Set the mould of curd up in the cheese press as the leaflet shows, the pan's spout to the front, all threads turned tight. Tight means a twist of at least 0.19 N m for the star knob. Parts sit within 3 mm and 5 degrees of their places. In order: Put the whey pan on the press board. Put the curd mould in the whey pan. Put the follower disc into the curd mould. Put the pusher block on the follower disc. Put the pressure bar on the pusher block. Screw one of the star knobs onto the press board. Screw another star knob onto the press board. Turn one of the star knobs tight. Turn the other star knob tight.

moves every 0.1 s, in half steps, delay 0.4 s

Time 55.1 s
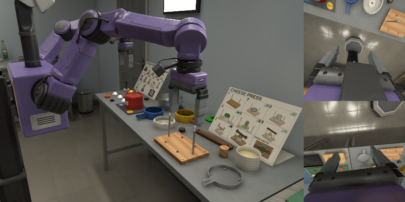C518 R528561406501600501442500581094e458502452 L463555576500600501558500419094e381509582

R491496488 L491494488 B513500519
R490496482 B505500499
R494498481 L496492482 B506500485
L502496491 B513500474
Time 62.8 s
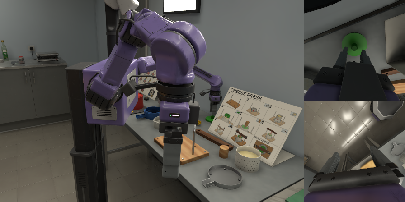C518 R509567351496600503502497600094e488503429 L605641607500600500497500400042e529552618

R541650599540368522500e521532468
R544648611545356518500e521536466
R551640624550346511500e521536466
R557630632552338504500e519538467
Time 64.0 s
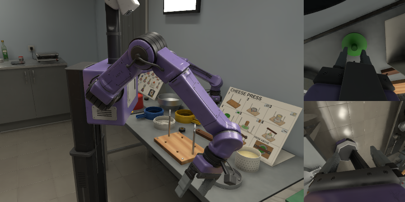C518 R534627402460592498433469433094e497519415 L605641607500600500497500400042e529552618

R565478612523406466500e495516481
R552476591516424472500e496514484
R538478567511444477500e495510487
R524484544507464484500
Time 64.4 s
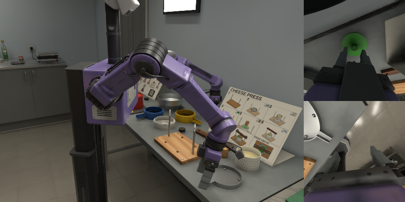C518 R548631426481598495502495400094e497523411 L605641607500600500497500400042e529552618

hold
hold
hold
hold
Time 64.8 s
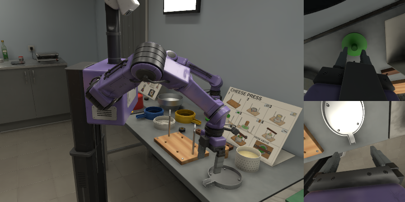C518 R556627440496600498540500408094e497524410 L605641607500600500497500400042e529552618

R500500500500500500460
R500500500500500500460
R500500500500500500470
hold
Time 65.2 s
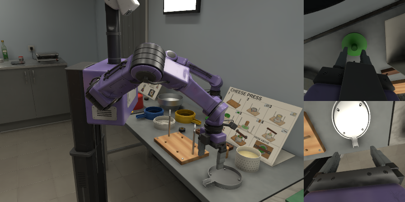C518 R558626443500600500547500412094e497525409 L605641607500600500497500400042e529552618

R500506498
R501516498
R504538499
R506562499
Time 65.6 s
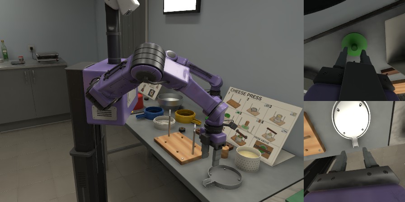C518 R558626443500600500547500412050e497525409 L605641607500600500497500400042e529552618

R506582499502502500500
R507592496
R506590499
R504580499500500500500
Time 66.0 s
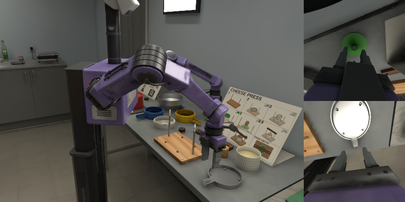C518 R558631443500600500547500412050e499527410 L605641607500600500497500400042e529552618

R500564500
R500546500
R498530500
R500516500
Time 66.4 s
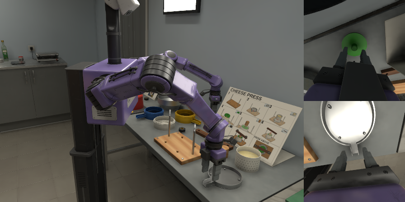C518 R559646443500600501546501411050e505534411 L605641607500600500497500400042e529552618

hold
hold
R500500500500500500460
R500500500500500500460
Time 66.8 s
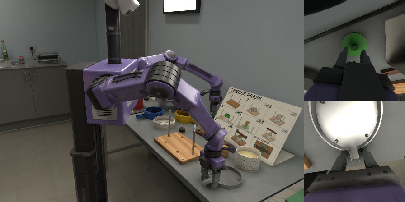C518 R559652443500600500546500411050e508538412 L605641607500600500497500400042e529552618

R500500500500500500460
R498500500500500500490
R498500500500500500490
R498500500500500500490
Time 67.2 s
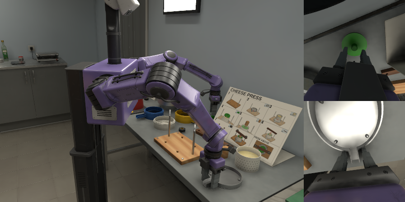C518 R559652443500600500546500411025e508538413 L605641607500600500497500400042e529552618

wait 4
R500486500
R500468502
R497432507
R493402512
R485376524
R477362534e444430490
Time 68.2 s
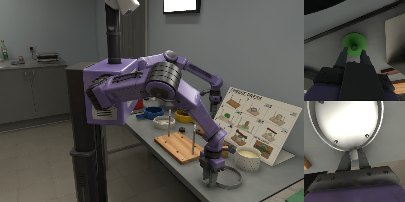C518 R559652442499600500546500411026e508537412 L605641607500600500497500400042e529552618

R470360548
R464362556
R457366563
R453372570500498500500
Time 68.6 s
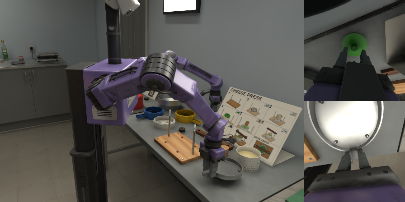C518 R558637445500600500546500411026e501527411 L605641607500600500497500400042e529552618

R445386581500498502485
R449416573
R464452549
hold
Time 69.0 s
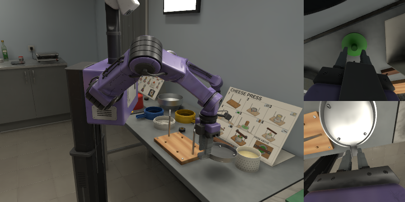C518 R552614454501600500546500411016e491516412 L605641607500600500497500400042e529552618

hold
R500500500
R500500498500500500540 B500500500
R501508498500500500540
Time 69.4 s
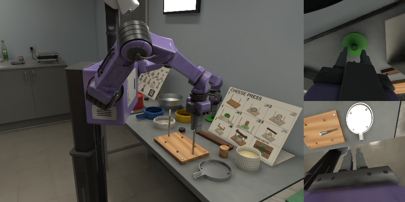C518 R545601464500600500547500412005e487510416 L605641607500600499497499400042e529552618

R503520495500500500535
R507544488
R513570478
R518596471500502500500
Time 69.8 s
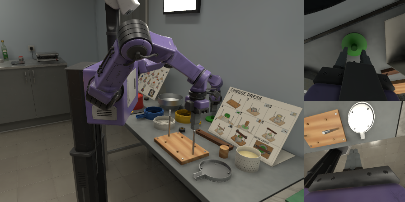C518 R545601464500600500547500412031e487510416 L605641607500600500497500400042e529552618

R521612466
R522622464
R522626462500502498500
R521622466
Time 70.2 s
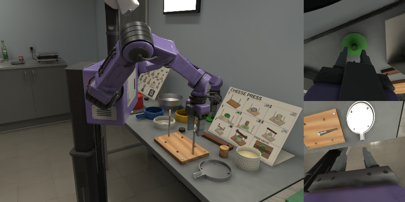C518 R546609462499600500547501412050e491513415 L605641607500600500497500400042e529552618

R516612472
R510588483
R506564490
R501536498
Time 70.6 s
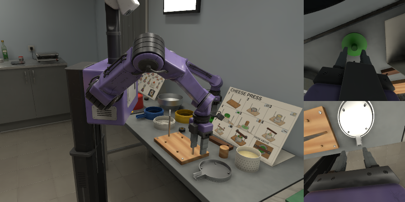C518 R550625457499600500546501411050e498520415 L605641607500600500497500400042e529552618

hold
hold
hold
hold
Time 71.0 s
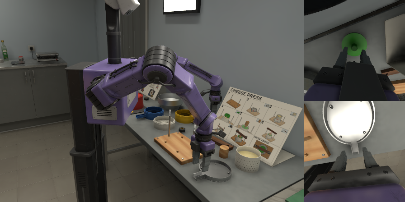C518 R552642454500600500546500411050e506528416 L605641607500600500497500400042e529552618

hold
R500500500
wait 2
R500508498
R500518498
R500534498
R500544500
R500542500
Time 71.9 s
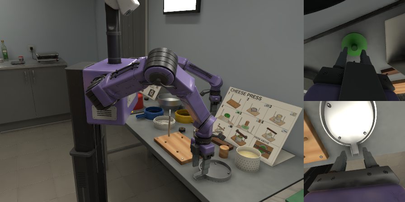C518 R552644454500600500546500411050e506529416 L605641607500600500497500400042e529552618

R500534500
hold
hold
R500502500
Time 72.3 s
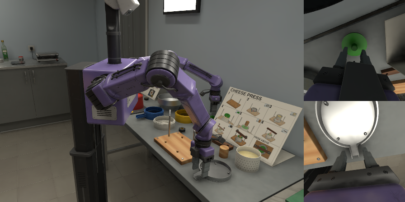C518 R552649453500600500546500411050e509532418 L605641607500600500497500400042e529552618

R500500500500500500460
R500500500500500500460
R500500500500500500470
hold
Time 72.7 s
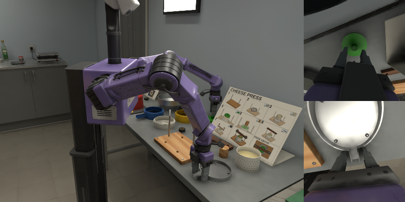C518 R552652453500600500546500411050e510533418 L605641607500600500497500400042e529552618

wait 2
R500486500
R500468500
R500434502
R497402507
R493372512e442436481
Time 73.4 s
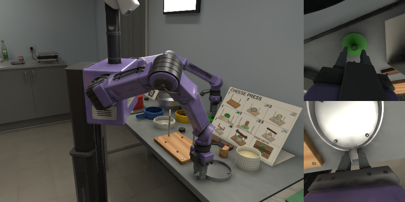C518 R552652453500600500546500411026e510533418 L605641607500600500497500400042e529552618

R488358519e434432482
R485350524500500500500e433434487
R482350529
R479350534
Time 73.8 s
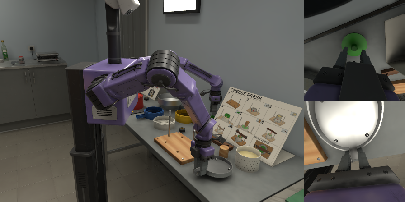C518 R552642454500600500546500411026e504526416 L605641607500600500497500400042e529552618

R475356541500498500500
R463374560
R447400582500498500500
R431438602
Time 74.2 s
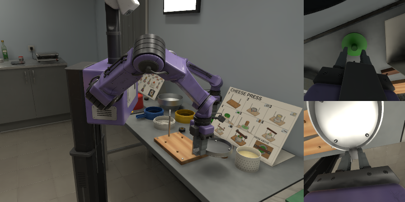C518 R549618457500600500546500411026e493515415 L605641607500600500497500400042e529552618

R423468618
R418488626
R416498626502498500500
R416508626
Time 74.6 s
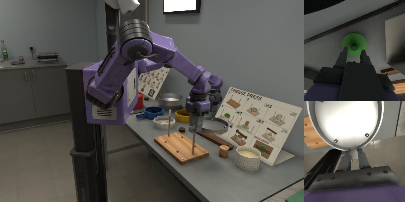C518 R543599467500600500547500412026e486507419 L605641607500600500497500400042e529552618

R419522619
R436550595
R454578568
R474604537
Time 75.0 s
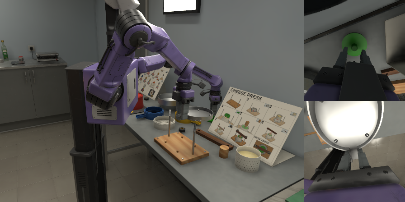C518 R530597487500600499547499412026e486501431 L605641607500600500497500400042e529552618

R488616517
R495622503502500500500
R498624500
R498622500
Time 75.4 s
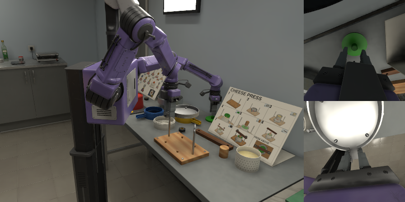C518 R520605502500600499548499412026e491500444 L605641607500600499497499400042e529552618

R498614500
R500594500
R500568498
R500538500
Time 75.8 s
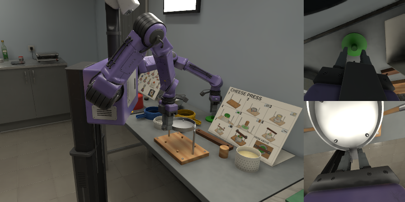C518 R519625503499600499548500412026e501506455 L605641607500600500497500400042e529552618

R498516500
R498504500
hold
hold
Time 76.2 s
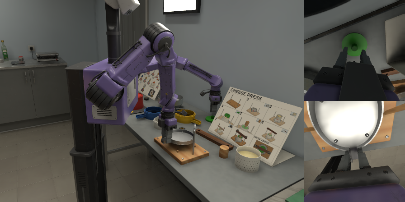C518 R519640503499600499548500412026e506512464 L605641607500600500497500400042e529552618

hold
hold
R501502498501496498500
R501504496503492497500
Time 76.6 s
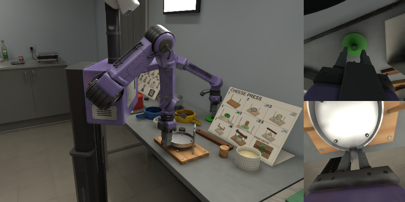C518 R519641503499600500548500412026e506513465 L605641607500600500497500400042e529552618

R501512496
R501516498
R502520500
R502522500e500510529
R500520500e499510529
R500518500e500508525
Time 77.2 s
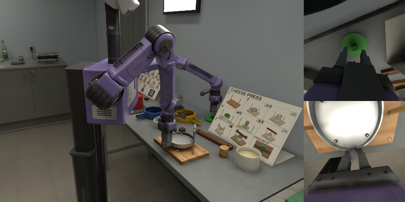C518 R519642502500600501551501414026e507513465 L605641607500600500497500400042e529552618

Re499506515
R500504500
hold
hold
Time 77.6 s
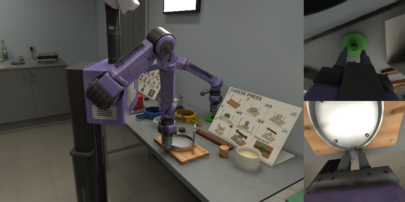C518 R520646502500600501551501414026e508515469 L605641607500600500497500400042e529552618

R500502500500500500518 L500492500
L500486500
R500500500 L502486500
R500496500
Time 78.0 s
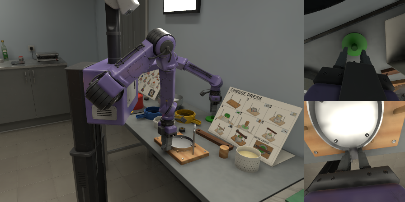C518 R520647503500600501551501414026e508515469 L605641607500600500497500400042e529552618

R500484500 L501504498
R502468500500502498500 L500512498
R509440496500508500500 L500514498
R519412492500518500484
